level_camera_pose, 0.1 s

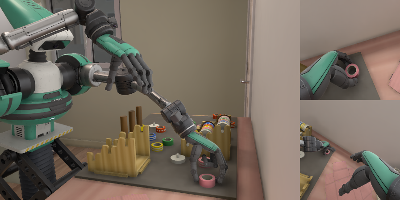R -60 101 662, 0 100 0, 91 0 -41, 96, tips 15 -12 123, 21 106 124, 4 106 125, -13 107 122, -28 104 102. L 153 383 705, -7 94 -35, -98 0 19, 48, tips 15 -16 125, 24 -82 126, 7 -76 126, -10 -40 66, -21 -39 60. Base. Camera 1260, -1 20 98, 100 4 0
R485525416500600500591500459096t500500500i500500500m500500500r500500500l500500500 L538596426493594465402500519048t500500500i500500500m500500500r500500500l500500500 B500500500

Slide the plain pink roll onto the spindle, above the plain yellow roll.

L538593426492593465402499520040t500496500i500503500m500506500
